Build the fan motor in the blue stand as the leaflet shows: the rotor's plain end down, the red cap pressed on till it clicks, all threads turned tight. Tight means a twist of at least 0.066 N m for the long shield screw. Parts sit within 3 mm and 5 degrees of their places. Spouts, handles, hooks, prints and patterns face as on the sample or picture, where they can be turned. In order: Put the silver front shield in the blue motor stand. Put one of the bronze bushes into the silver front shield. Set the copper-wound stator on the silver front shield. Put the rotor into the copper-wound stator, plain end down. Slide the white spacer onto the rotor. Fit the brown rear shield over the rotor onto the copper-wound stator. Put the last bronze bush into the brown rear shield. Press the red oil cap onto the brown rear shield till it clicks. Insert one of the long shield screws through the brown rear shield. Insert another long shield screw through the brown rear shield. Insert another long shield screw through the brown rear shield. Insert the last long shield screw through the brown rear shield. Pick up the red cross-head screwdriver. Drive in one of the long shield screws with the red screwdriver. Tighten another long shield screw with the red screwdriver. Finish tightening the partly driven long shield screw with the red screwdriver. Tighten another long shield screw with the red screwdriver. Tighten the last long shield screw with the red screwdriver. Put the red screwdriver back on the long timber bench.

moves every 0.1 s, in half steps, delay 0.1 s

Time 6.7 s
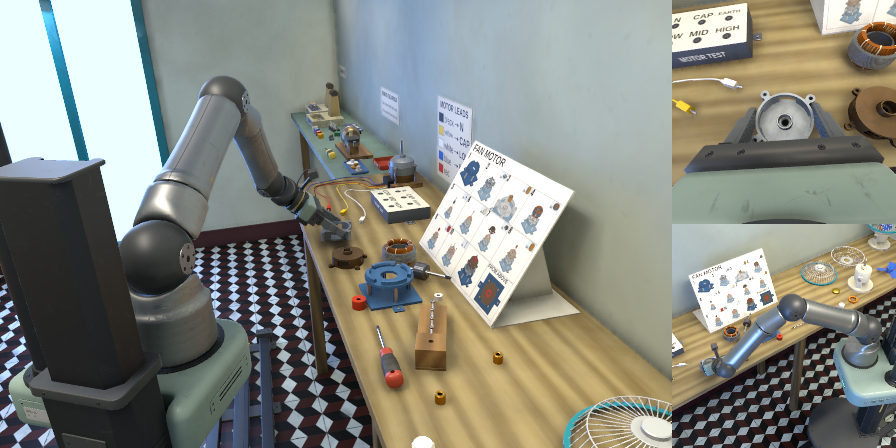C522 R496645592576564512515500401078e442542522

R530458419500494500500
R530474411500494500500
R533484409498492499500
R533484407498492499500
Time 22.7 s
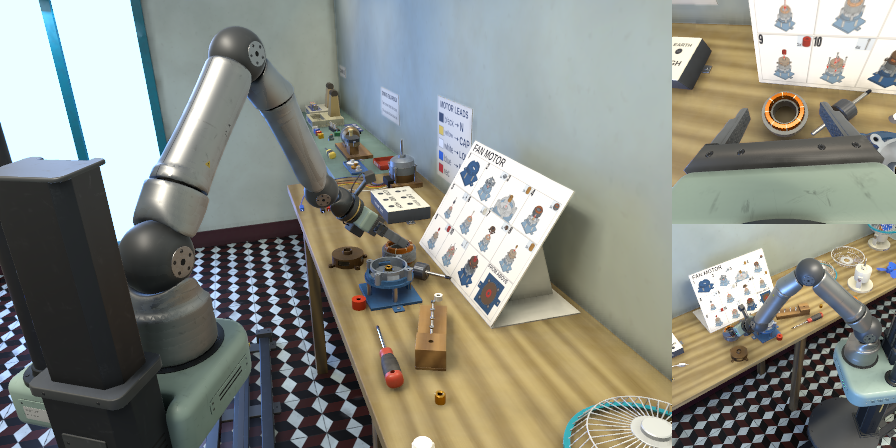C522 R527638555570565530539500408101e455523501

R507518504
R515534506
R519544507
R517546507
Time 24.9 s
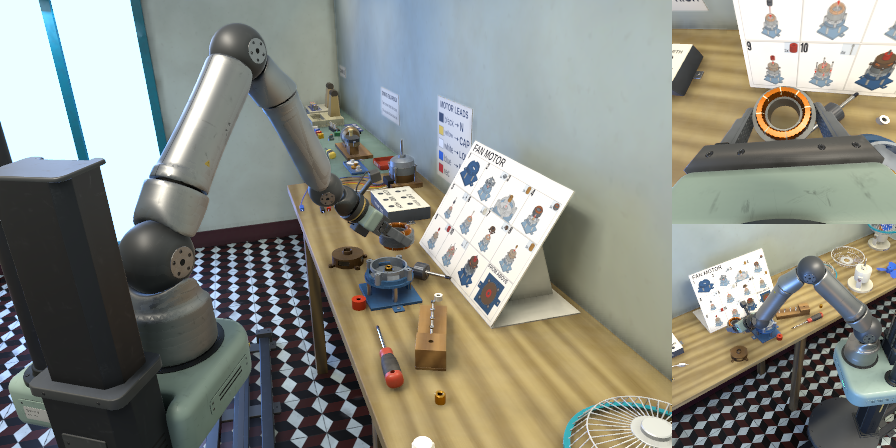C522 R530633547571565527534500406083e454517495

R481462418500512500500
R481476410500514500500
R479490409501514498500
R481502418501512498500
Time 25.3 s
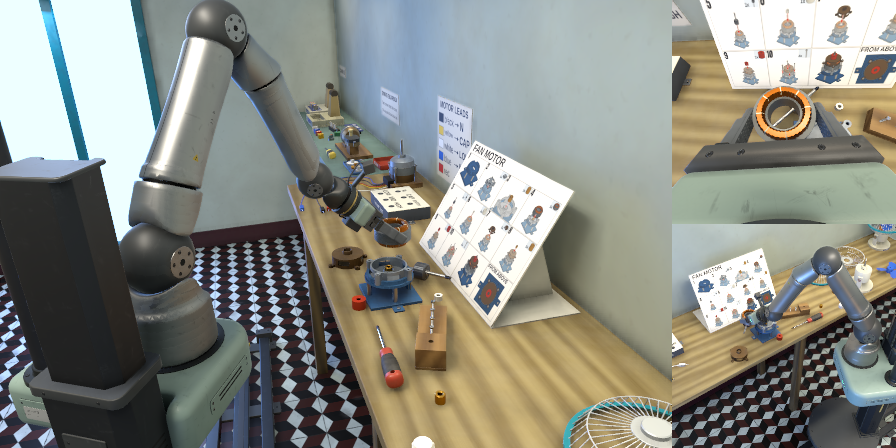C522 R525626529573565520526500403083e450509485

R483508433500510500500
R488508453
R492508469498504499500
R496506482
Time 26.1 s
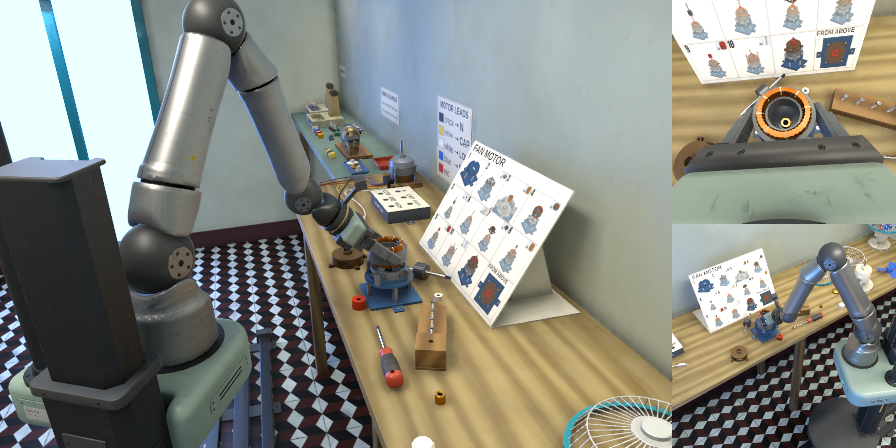C522 R522630515575565514519500402083e451509483

hold
hold
R500504500
R500510500
R500512500
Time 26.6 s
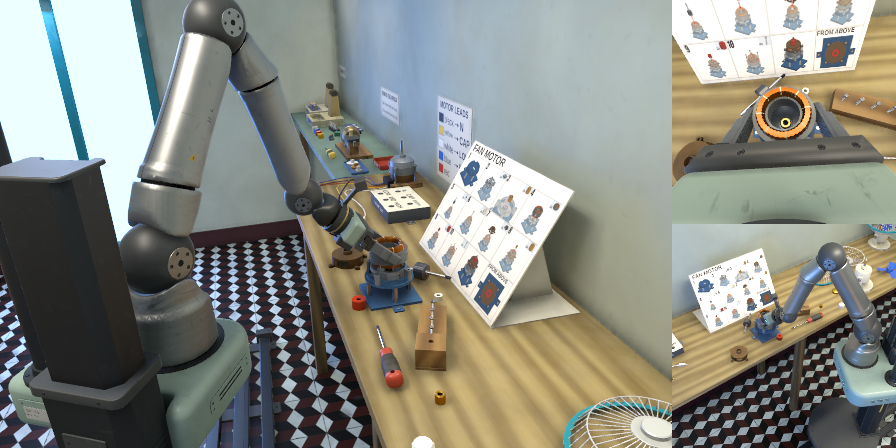C522 R522631515575565514519500402083e452510484

R498510499
R498510499
R498508499
hold
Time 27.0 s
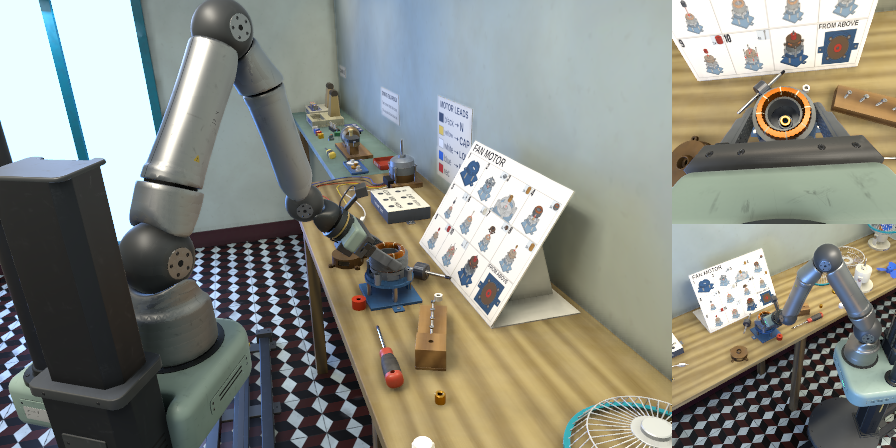C522 R522634515575565515519500402083e454512486

hold
hold
R500502500500500500510
hold
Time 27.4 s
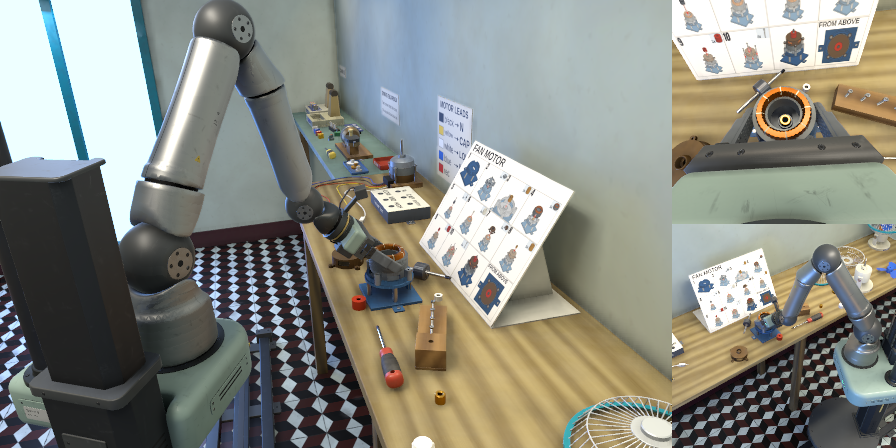C522 R522634515575565514519500402086e454512486

hold
hold
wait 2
R496478499
R492458498500500500497
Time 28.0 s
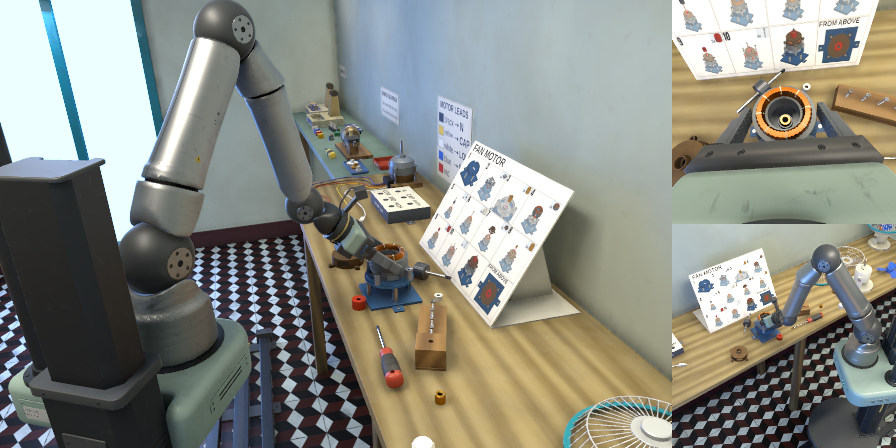C522 R522634515575565514519500402093e453511485

R493450496500508500500
R499456496498516501500
R505466495497526503500
R510474494497534503495
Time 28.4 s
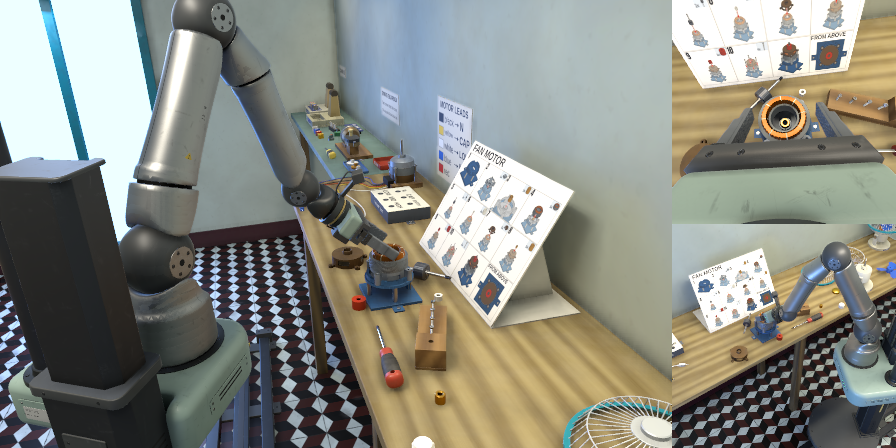C522 R522624514575565508511499401090e445506480

R509476496495536503500
R508476494497538505496
R508478494497538505500
R508478494497538505497
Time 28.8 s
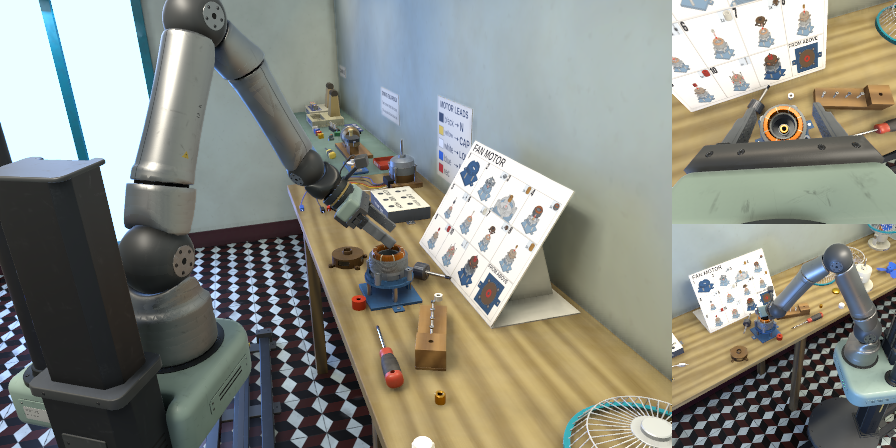C522 R524618513572568486483497401081e444507482

R507478496497538505500
R505478495499538504497
R505478495499536504500
R505478495498536506497
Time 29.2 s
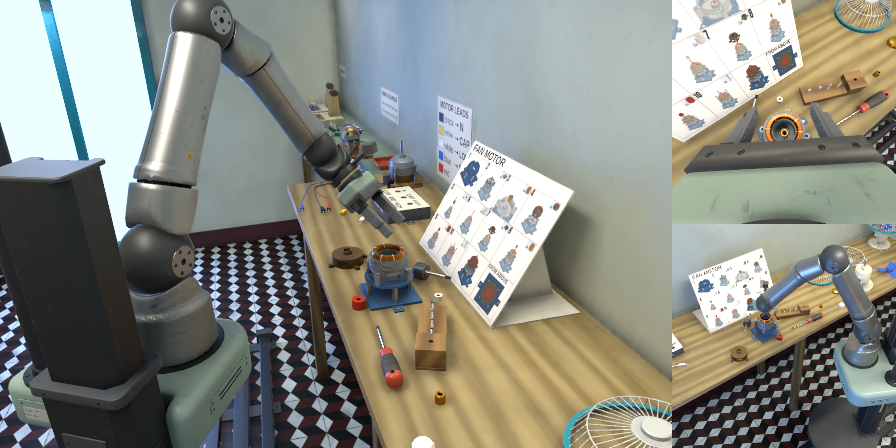C522 R525613512563570465456494410075e447509485

R507480496498538506500
R505482497499534504500
R502490499499520502500
hold
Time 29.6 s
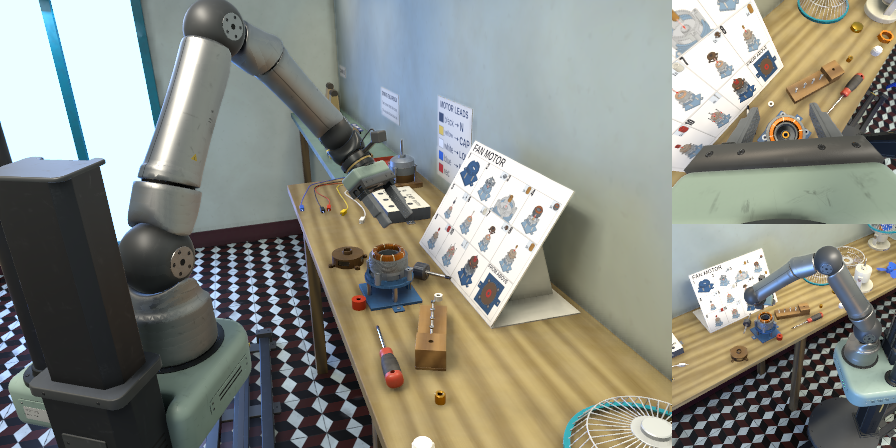C522 R526609511549571450435491424072e451511488

hold
R500500500500500500500
R500500500499504502497
R502498499501516502500
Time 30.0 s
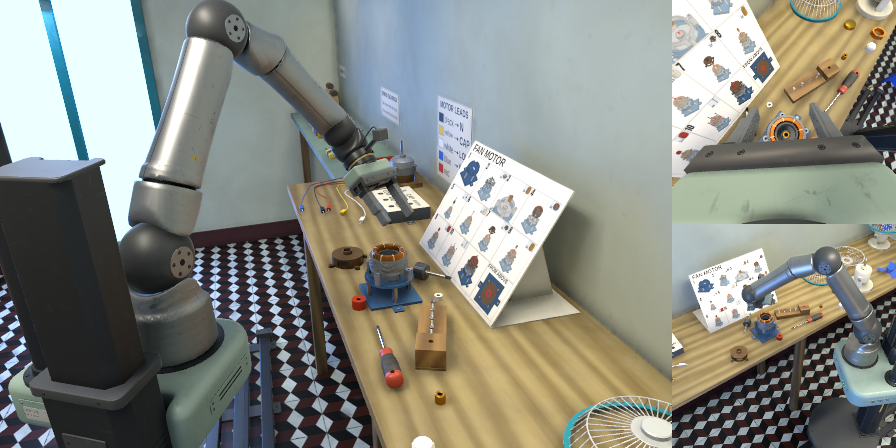C522 R526609511547572449433491426072e451512488

R505498497501528504500
R505500497501536504496
R504506499501538504493
R504510501500536506500
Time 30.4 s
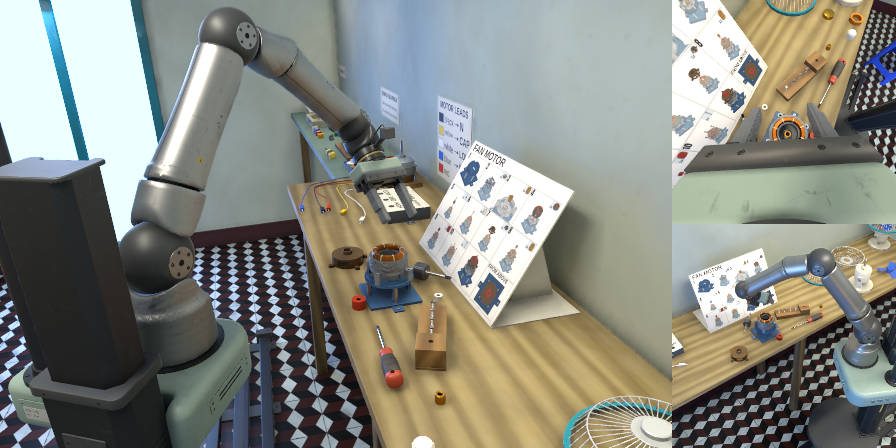C522 R527609511531573440418489444062e456516493

R504512499500536506496
R504514499503536505500
R504514501503536505496
R504514501503536505500
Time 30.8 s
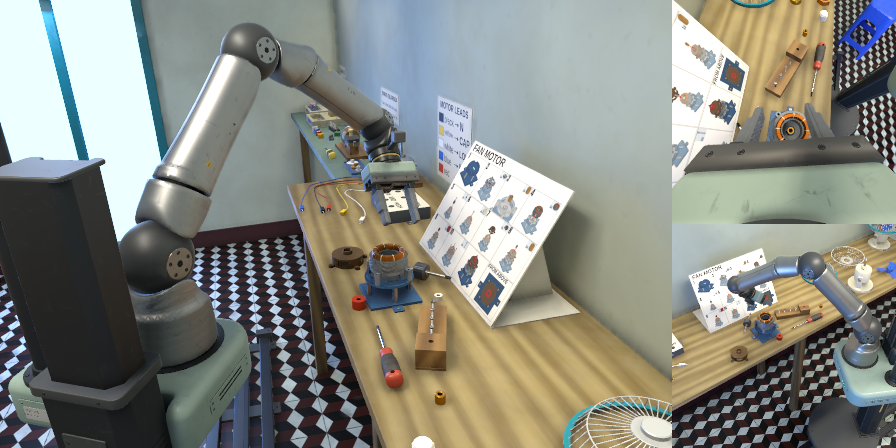C522 R528612511510575435406486469054e464523497

R503516503503536503497
R503514503503536503500
R505514503503536505496
R505514503503536505500
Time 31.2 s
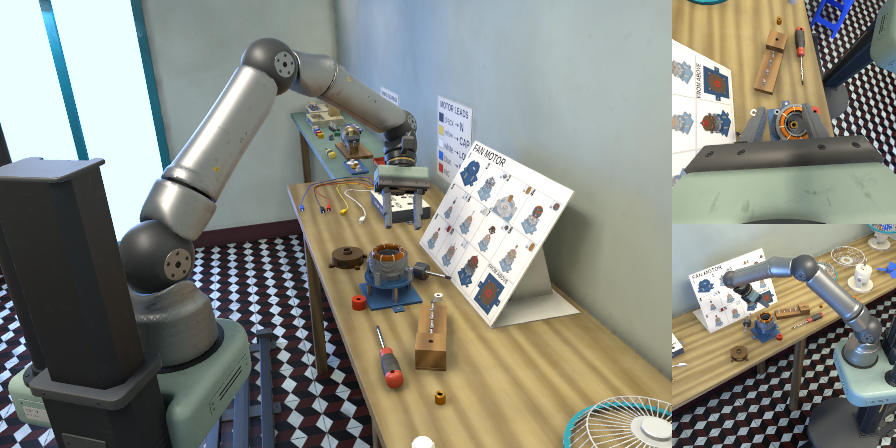C522 R529615512490577437402483496047e471530499

R503514503503536503497
R503514505506536502500
R505514505505538503496
R505514505503538503500
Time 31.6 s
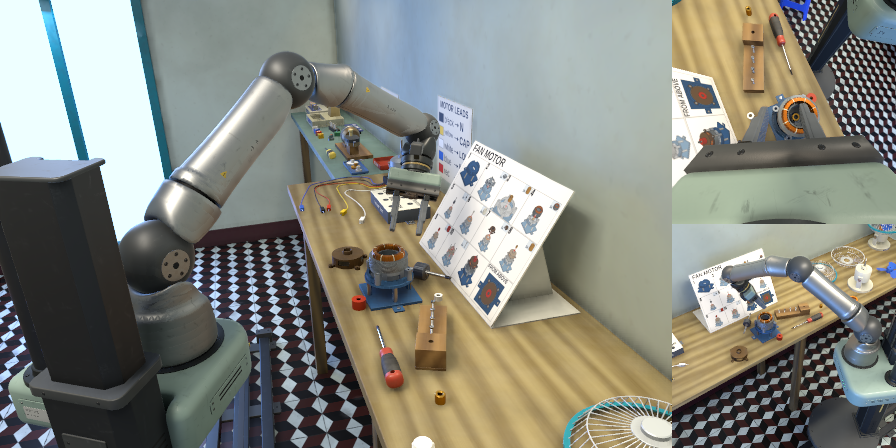C522 R530618513471578445405481523040e479536499

R507514506504536501497
R507514506506536502500
R507514506506536502496
R506514508506536502500
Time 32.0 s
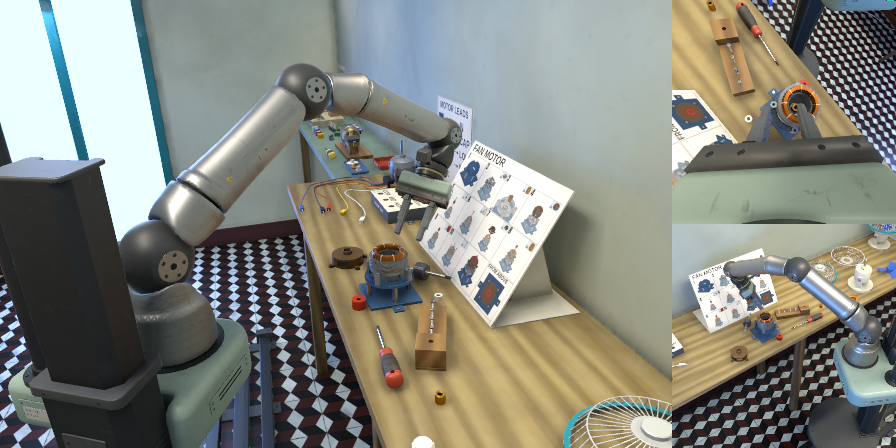C522 R531622514456579458415478548033e485541496

R506514508506536502496
R508514508506538502500
R508514508506538500497
R506514508504536499500
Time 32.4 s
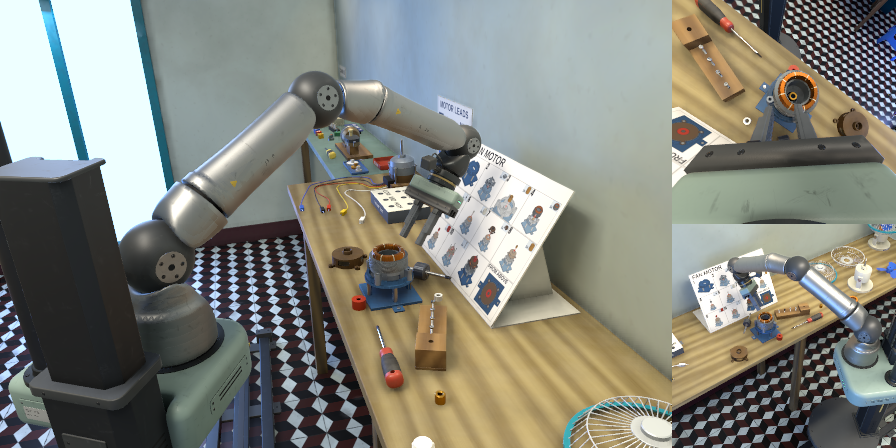C522 R533625516446581475432475569026e489543493

R508514508504536499497
R510514509506536500500
R511514507506538500500
R510514509505538497500
